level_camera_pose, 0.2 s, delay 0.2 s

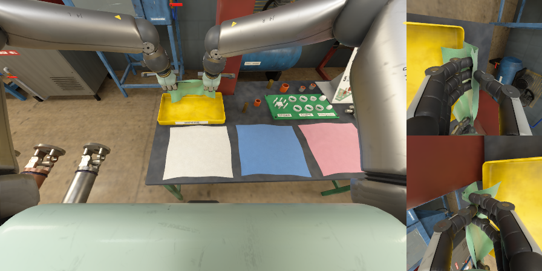R 34 433 582, -2 81 59, 2 59 -81, 0, tips 0 -4 145, 23 0 145, 0 13 148, -23 0 146. L -155 421 575, -2 81 59, -2 -59 81, 0, tips 0 8 143, 23 -11 145, 0 -10 146, -23 -6 145. Base. Head 0 57. Camera 533, 0 84 54, 100 0 0
R508608396498581559502559419000t500500500i500500500m500500500r500500500 L461605394498581559498441581000t500500500i500500500m500500500r500500500 B500500500 E500500

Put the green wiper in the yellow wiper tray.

R508612395498575566501566425000t500509495i500499500m500492497r500497499 L462606393498575566498434575001t500495498i500499500m500504499r500501500
